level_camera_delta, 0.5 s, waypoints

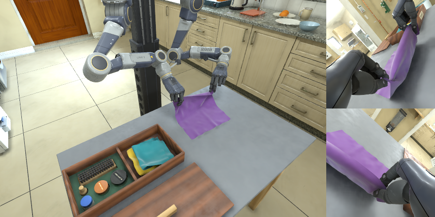R 62 574 719, 8 99 -11, 60 -14 -79, 0, tips 15 40 126, 24 48 125, 9 51 127, -10 43 56, -22 42 51. L 256 572 823, -19 86 -47, 33 50 80, 0, tips 16 -44 125, 25 -53 126, 5 -45 124, -10 -43 56, -22 -42 51. Base. Camera 654, -2 65 76, 100 3 0

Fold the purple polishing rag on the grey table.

R508491481504501503500t501519492i497492496m497490494r500500500l501499501 L506496486500498500500t500485494i497509497m500504498r500500500l500500500 B500500500
